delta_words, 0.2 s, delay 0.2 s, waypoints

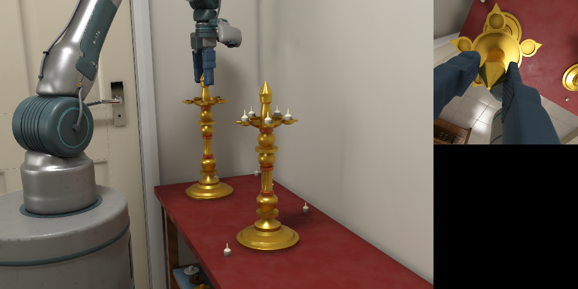R -33 157 1561, 0 100 0, 55 0 -83, 33. Base. Camera 520, -1 22 97, 100 3 0

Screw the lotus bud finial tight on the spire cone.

R left 13 near 2 cw 51 close 32 B500500500
